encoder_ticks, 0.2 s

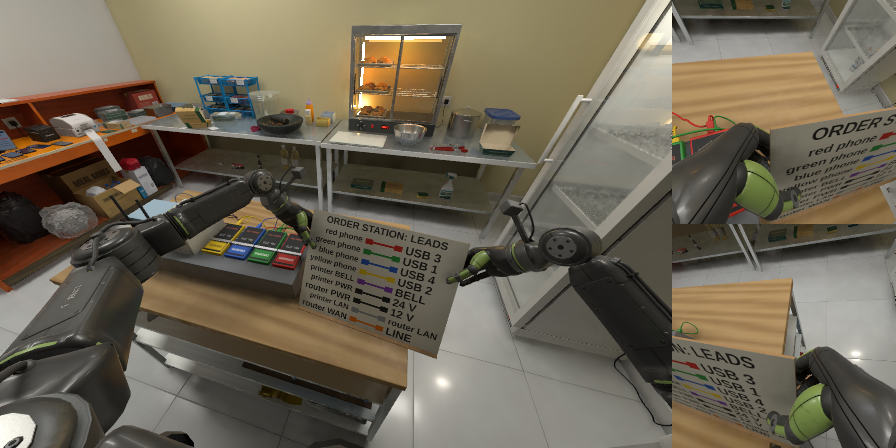R joints 50 43 -39 94 78 -80 63, 513 -151 186, -32 68 -65, 86 -7 -50, 30, tips 15 23 124, 21 68 125, 4 68 125, -13 69 122, -27 70 109. L joints 71 49 -68 77 101 -71 40, 539 204 182, -43 -60 -67, -86 7 50, 31, tips 15 -23 124, 21 -67 125, 4 -70 125, -12 -67 122, -27 -68 109. Torso joints 470. Base. Head 16 39. Camera 107 23 629, 75 21 -63, 27 -96 0
2616,2535,1605,3121,2935,1138,2760,30,15,23,124,21,68,125,4,68,125,-13,69,122,-27,70,109,2856,2604,1271,2922,3199,1236,2500,31,15,-23,124,21,-67,125,4,-70,125,-12,-67,122,-27,-68,109,470,0,0,2048,2226,2492

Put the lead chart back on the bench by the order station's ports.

2616,2535,1605,3121,2934,1138,2760,22,15,26,124,21,63,125,4,63,125,-13,64,122,-27,65,109,2856,2604,1271,2922,3199,1236,2500,23,15,-27,124,21,-62,125,4,-66,125,-12,-61,122,-27,-65,109,470,0,0,2048,2226,2492
